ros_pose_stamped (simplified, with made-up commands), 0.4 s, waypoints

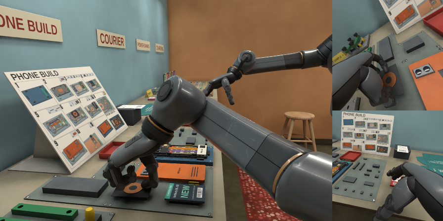R 455 -327 910, 4 52 -85, 100 -8 0, 96, tips 17 -13 122, 29 106 123, 6 107 125, -18 107 121. L 599 214 815, -1 -4 -100, -96 -30 2, 21, tips 17 -20 108, 26 -71 110, 6 -45 64, -14 -43 56. Base. Camera 404 633 1083, 26 -94 -21, -97 -26 -3
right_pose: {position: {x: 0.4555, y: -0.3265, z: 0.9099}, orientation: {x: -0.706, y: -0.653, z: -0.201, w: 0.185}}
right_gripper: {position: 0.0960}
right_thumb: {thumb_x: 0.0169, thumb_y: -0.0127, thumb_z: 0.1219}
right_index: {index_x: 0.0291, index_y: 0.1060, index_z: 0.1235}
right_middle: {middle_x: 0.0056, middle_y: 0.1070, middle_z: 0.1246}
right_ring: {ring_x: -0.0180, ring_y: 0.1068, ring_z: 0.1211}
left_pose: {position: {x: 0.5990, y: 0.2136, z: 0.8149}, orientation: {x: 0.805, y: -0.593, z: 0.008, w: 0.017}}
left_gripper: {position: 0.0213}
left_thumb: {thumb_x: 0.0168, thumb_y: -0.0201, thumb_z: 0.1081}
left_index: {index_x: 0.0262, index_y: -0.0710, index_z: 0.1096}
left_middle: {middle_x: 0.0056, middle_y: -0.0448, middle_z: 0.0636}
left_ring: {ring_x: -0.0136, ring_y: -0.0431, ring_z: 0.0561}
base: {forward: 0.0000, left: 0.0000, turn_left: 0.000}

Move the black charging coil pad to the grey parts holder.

right_pose: {position: {x: 0.4553, y: -0.3264, z: 0.9100}, orientation: {x: -0.706, y: -0.653, z: -0.201, w: 0.185}}
right_thumb: {thumb_x: 0.0168, thumb_y: -0.0127, thumb_z: 0.1219}
right_index: {index_x: 0.0291, index_y: 0.1059, index_z: 0.1235}
left_pose: {position: {x: 0.5987, y: 0.2137, z: 0.8131}, orientation: {x: 0.805, y: -0.593, z: 0.009, w: 0.017}}
left_gripper: {position: 0.0058}
left_thumb: {thumb_x: 0.0187, thumb_y: -0.0289, thumb_z: 0.1054}
left_index: {index_x: 0.0251, index_y: -0.0618, index_z: 0.1062}
left_middle: {middle_x: 0.0056, middle_y: -0.0449, middle_z: 0.0636}
left_ring: {ring_x: -0.0135, ring_y: -0.0431, ring_z: 0.0560}
base: {forward: 0.0001, left: 0.0000, turn_left: 0.000}
